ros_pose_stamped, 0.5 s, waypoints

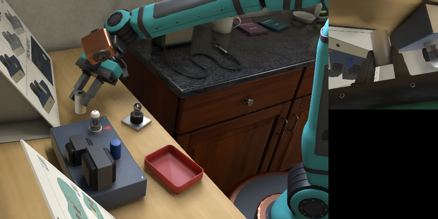R 721 -201 879, 57 54 -61, -69 72 0, 28. Camera 743 586 1396, -25 -78 -57, -97 24 10
pose: {position: {x: 0.7211, y: -0.2007, z: 0.8790}, orientation: {x: -0.336, y: 0.833, z: 0.162, w: 0.409}}
gripper: {position: 0.0281}

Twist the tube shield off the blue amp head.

pose: {position: {x: 0.7210, y: -0.2027, z: 0.8601}, orientation: {x: -0.336, y: 0.834, z: 0.160, w: 0.408}}
gripper: {position: 0.0223}
